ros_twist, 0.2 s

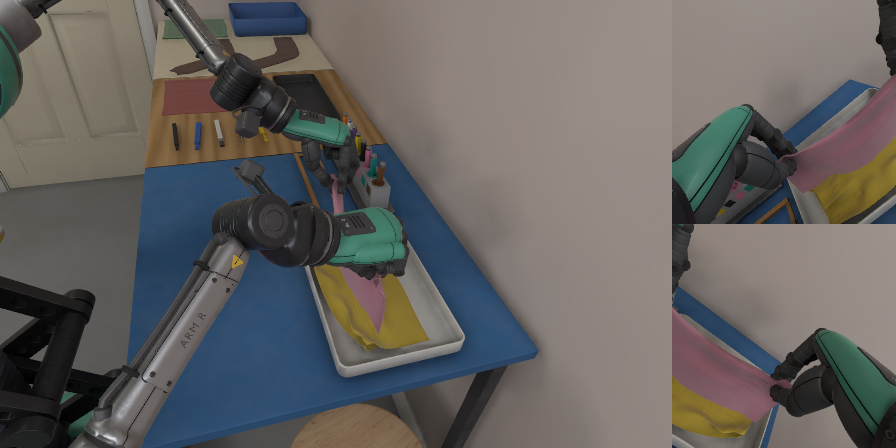R 622 -83 946, 33 15 -93, 91 22 36, 0, tips 16 32 124, 23 45 124, 7 46 124, -10 43 56, -22 42 51. L 605 105 946, 28 -10 -96, -95 10 -29, 0, tips 15 -35 124, 23 -47 125, 6 -48 124, -10 -43 56, -22 -42 51. Base. Camera 478 -461 1349, 16 75 -64, 98 -17 5

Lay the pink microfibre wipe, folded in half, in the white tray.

right_twist: {linear: {x: 0.204, y: 0.036, z: -0.006}, angular: {x: 0.11, y: -0.21, z: -0.07}}
right_gripper: {position: 0.000}
right_thumb: {thumb_x: 0.000, thumb_y: 0.000, thumb_z: 0.000}
right_index: {index_x: 0.000, index_y: 0.000, index_z: 0.000}
right_middle: {middle_x: 0.000, middle_y: 0.000, middle_z: 0.000}
right_ring: {ring_x: 0.000, ring_y: 0.000, ring_z: 0.000}
right_little: {little_x: 0.000, little_y: 0.000, little_z: 0.000}
left_twist: {linear: {x: 0.204, y: 0.030, z: -0.009}, angular: {x: -0.06, y: -0.19, z: -0.03}}
left_gripper: {position: 0.000}
left_thumb: {thumb_x: 0.000, thumb_y: 0.000, thumb_z: 0.000}
left_index: {index_x: 0.000, index_y: 0.000, index_z: 0.000}
left_middle: {middle_x: 0.000, middle_y: 0.000, middle_z: 0.000}
left_ring: {ring_x: 0.000, ring_y: 0.000, ring_z: 0.000}
left_little: {little_x: 0.000, little_y: 0.000, little_z: 0.000}
cmd_vel: {linear: {x: 0.000, y: 0.000}, angular: {z: 0.00}}
